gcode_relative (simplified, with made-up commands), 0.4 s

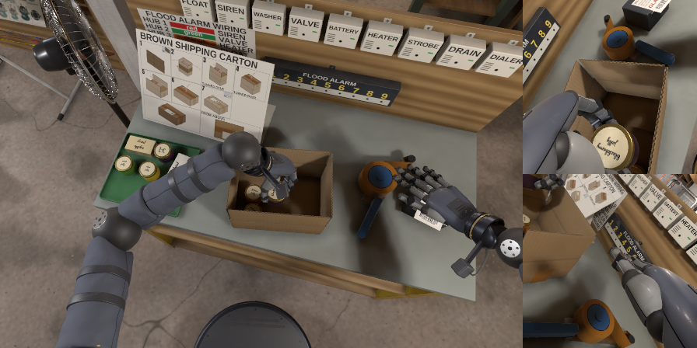R 473 -390 230, 18 13 -97, 80 56 23, 27, tips 55 104 74, 26 141 100, 4 151 106, -17 144 98, -40 123 85. L 504 -54 229, -29 8 -95, -61 75 25, 48, tips 15 -14 124, 24 -76 126, 6 -77 125, -10 -42 56, -22 -42 51. Base. Camera 242 -37 992, 37 3 -93, 5 -100 -1

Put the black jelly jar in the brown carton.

T1 G91 G1 X0.0 Y0.0 Z0.0 A0.0 B0.0 C0.0 S27.1
T2 G91 G1 X-0.3 Y-6.2 Z-84.4 A-0.1 B-0.3 C-1.4 S32.8
